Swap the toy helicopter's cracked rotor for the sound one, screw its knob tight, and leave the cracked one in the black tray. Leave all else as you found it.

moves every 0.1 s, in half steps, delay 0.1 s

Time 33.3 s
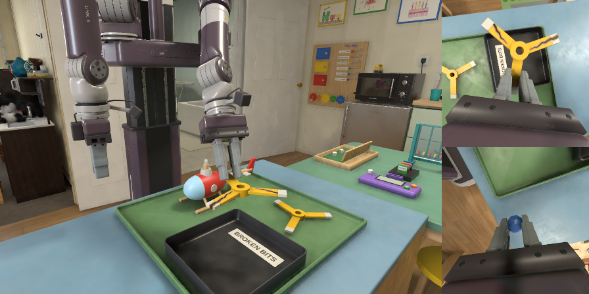C517 R433560389500600501553500415027e431434398 L507556374516588456406500466019e496457449

R500544502e500548500 L500544504e500550498
R500540502e498544502 L500540502e500544500
R500542504e500546502 L500542504e500546500
R500542504e498546502 L500540504e498546500
R500534504e498538502 L500532504e500538500
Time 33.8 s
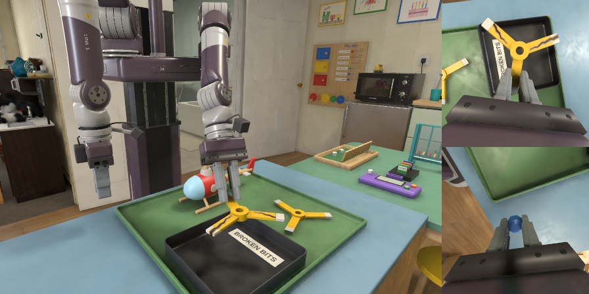C517 R433571389500600500553500415027e431444398 L507568374516588456406500466019e496466448

R500522502e500526500 L500522504e500526500
R502522502e500524500 L500522504e502526498
R502518504e500522500 L502518504e502522498
R500508504500500500500
hold
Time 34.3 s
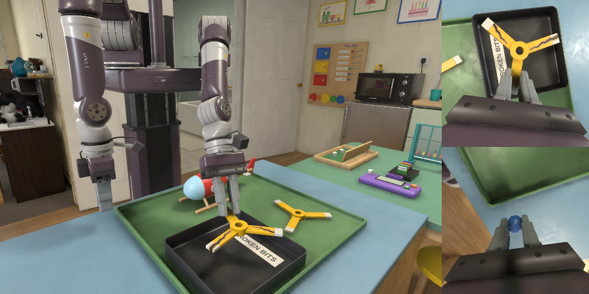C517 R433579389500600500553500415027e431452398 L507575374516588455406500466019e496474448

hold
hold
hold
L504518502
L506536501
